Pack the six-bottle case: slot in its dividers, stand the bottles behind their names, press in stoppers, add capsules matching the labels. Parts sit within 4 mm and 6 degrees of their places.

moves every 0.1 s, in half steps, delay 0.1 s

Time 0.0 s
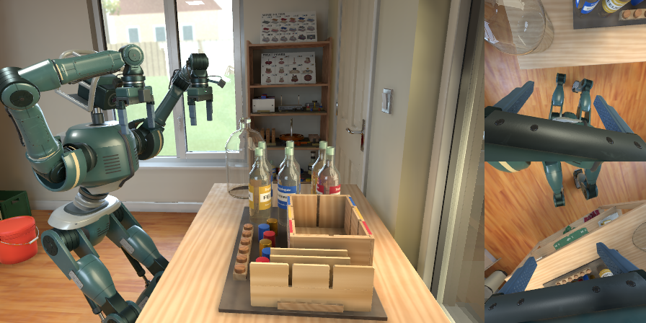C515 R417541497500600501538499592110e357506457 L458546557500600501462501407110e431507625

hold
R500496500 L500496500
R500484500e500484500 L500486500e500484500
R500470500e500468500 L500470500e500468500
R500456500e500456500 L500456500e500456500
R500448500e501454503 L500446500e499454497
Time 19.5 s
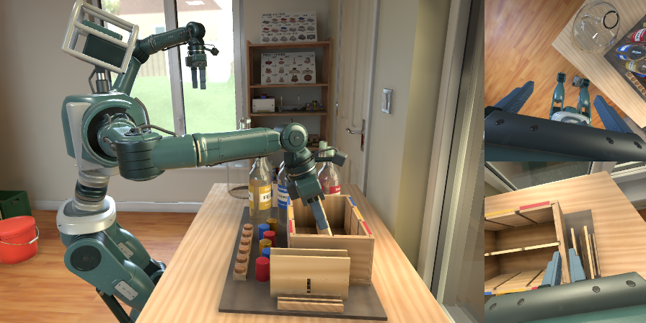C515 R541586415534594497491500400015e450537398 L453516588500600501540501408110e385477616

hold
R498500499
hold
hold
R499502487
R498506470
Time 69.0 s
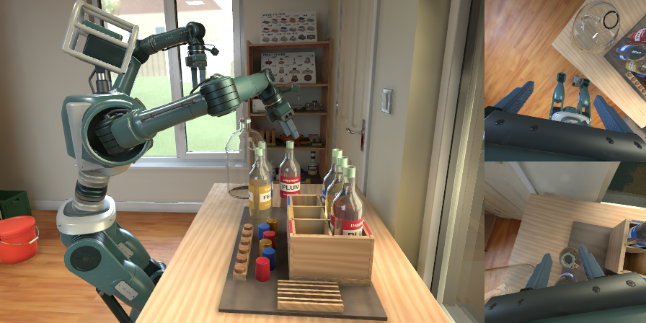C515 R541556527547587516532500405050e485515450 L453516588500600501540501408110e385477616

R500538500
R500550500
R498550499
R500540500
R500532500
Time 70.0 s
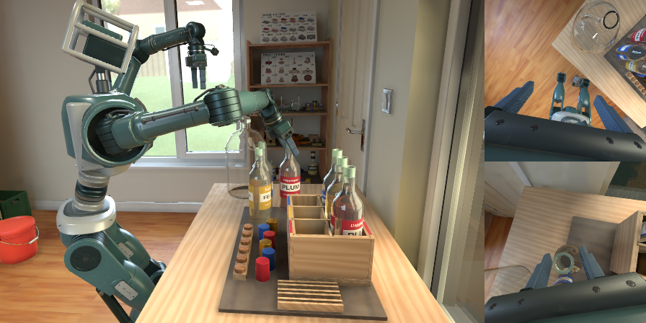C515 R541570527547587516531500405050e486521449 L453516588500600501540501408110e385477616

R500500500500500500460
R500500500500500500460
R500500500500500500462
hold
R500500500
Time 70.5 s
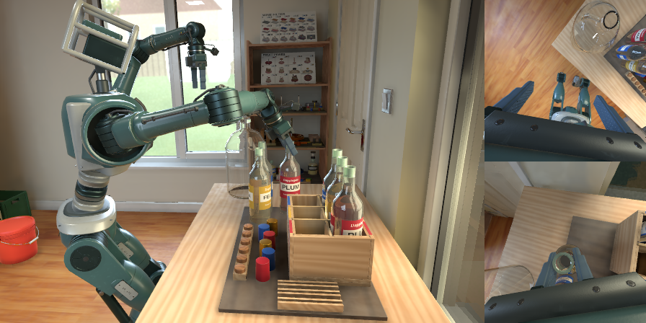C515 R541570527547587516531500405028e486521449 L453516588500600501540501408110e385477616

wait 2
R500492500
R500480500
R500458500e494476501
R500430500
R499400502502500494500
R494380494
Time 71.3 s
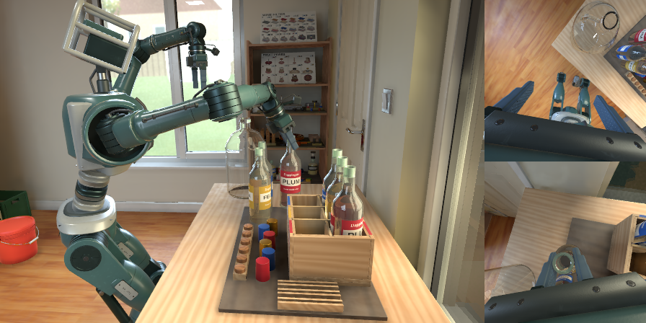C515 R541560527546587515531500405028e485516450 L453516588500600501540501408110e385476616

R496376476502504497500
R497382457502506497500
R497402431499510497500
R497420412499512497500
R496446395501514498500
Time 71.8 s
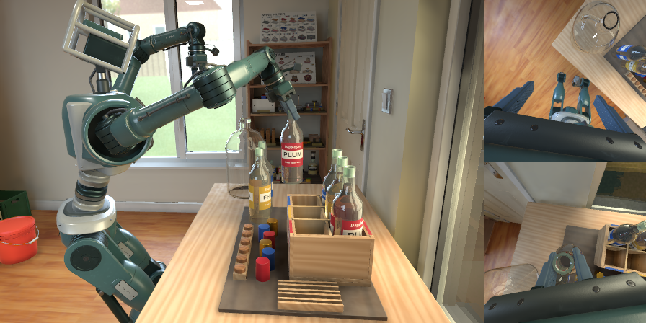C515 R541536513547587512525499403028e480508443 L453516588500600501540501408110e385476616

R496464388502516497500e469504423
R494480384501518498500e466512421
R494486384501516498500e464514427
R494490384500516500500e463524428
R495490382501516498500e465524437
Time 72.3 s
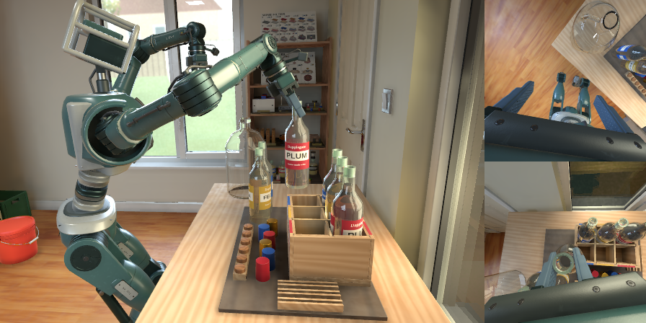C515 R541533483549587506511500401028e472512424 L453516588500600501540501408110e385477616

R494488384501516498500e463526440
R493488386501516498500e460528443
R493488386498518499500e462530449
R495488387498518499500e463524457
R495488390501516498500
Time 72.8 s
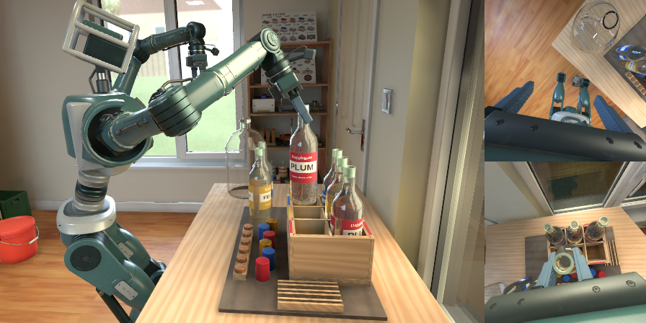C515 R540533452550587497496499400028e462519410 L453516587500600501540501408110e385477616

R494488399501514498500
R495488416501512498500
R495488435501510498500
R496488459501506498500
R496488476
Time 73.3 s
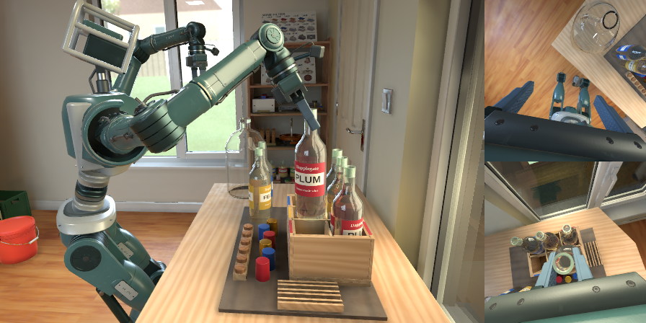C515 R539533431549587493486500401028e457525404 L453516587500600501540501408110e385477616

R497486491
R496488500501502498500
hold
hold
R496488502498500499500
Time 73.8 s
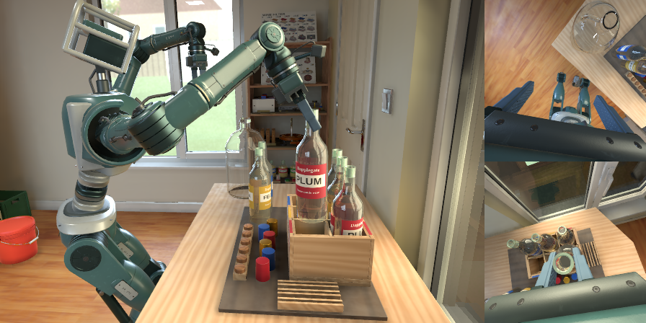C515 R539533430549587493485501401028e456525404 L453516587500600501540501408110e385477616

hold
R496492502
R498500503
R498510503
R498518503497500501500
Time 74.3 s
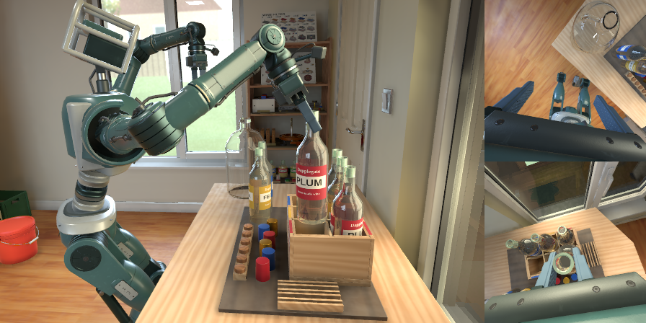C515 R540535430549587492485500401028e456526404 L453516587500600501540501408110e385477616

R495522504
R495522504499500502500
R496526502
R494538501
R494548501
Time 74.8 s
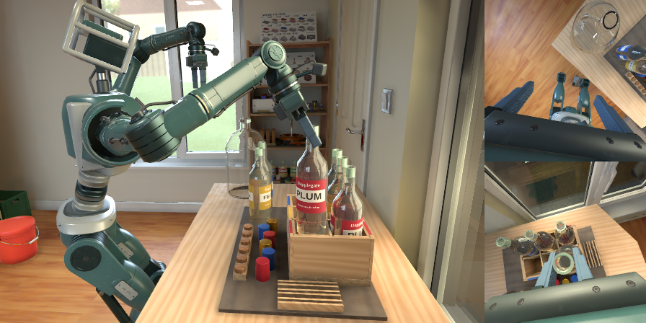C515 R540545430549587492485499401028e454529402 L453516587500600501540501408110e385477616

R496556502
R496556502
R494554501
R493544503
R494530501
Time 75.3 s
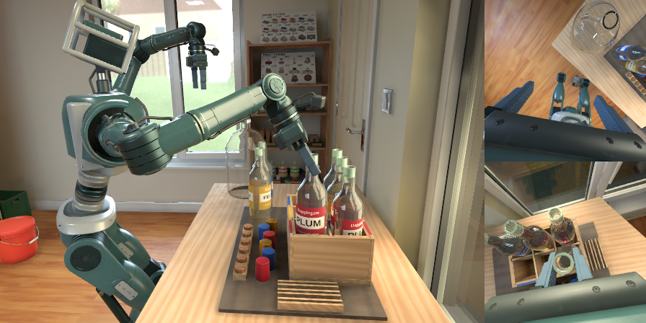C515 R540561430549587491484499401028e451534399 L453516587500600501540501408110e385477616

R495516504502498501500
R496508502
R494504501
R496498500
R497506501498500499522
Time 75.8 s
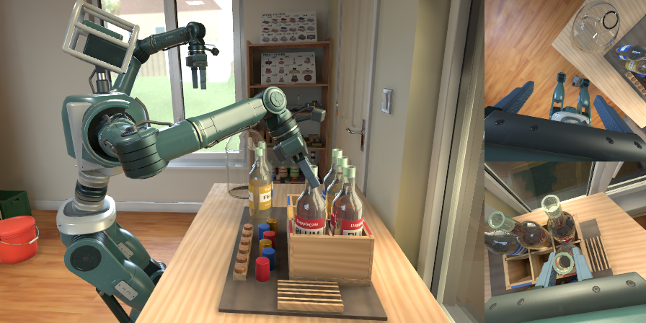C515 R540566430549587492485500401028e450535398 L453516588500600501540501408110e385477616

hold
hold
hold
hold
hold
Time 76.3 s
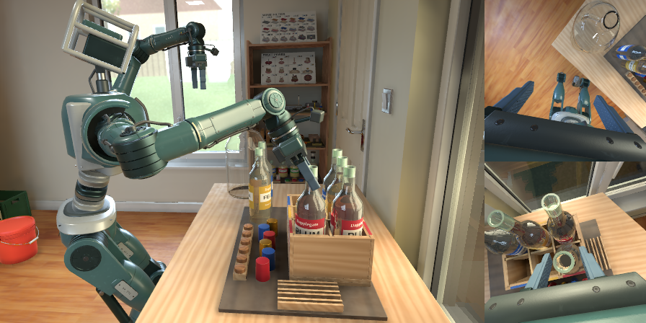C515 R540566430549587492485499401050e450536398 L453516588500600501540501408110e385477616

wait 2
R500488500
R500472500
R498444503
R495426511
R487430539500494500500
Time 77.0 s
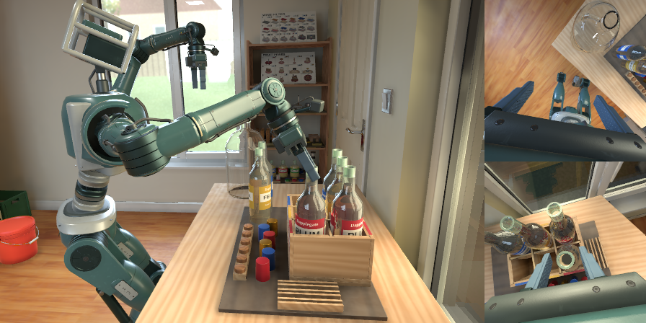C515 R539556431549587492485499401050e452534400 L453516588500600501540501408110e385477616

R474446569499486502500e517474514
R465472591499482502500e516476513
R462492599500482500500e514480511
R461504604500482500500e517482514
R461502604502482501500e521476519
